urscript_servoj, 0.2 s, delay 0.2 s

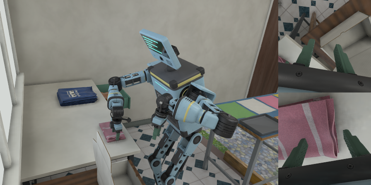R joints 98 14 -100 92 75 -88 81, 448 -53 845, 0 -17 -99, 1 99 -17, 75. L joints 133 79 -98 135 97 -93 6, 353 335 1069, 15 0 -99, 76 64 11, 41. Torso joints 459. Base. Camera 893 1205 1769, -40 -82 -40, -91 41 6
servoj([1.7019, 0.2518, -1.7393, 1.6033, 1.3149, -1.5281, 1.4062]) # right
rq_move(82) # right
servoj([2.3281, 1.3806, -1.7136, 2.3615, 1.6876, -1.6157, 0.1091]) # left
rq_move(160) # left
set_torso([0.459])
set_base([0.000, 0.000, 0.0000])

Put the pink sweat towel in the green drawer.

servoj([1.6972, 0.2591, -1.7498, 1.6014, 1.3096, -1.5159, 1.4010]) # right
set_base([0.000, 0.000, -0.0001])
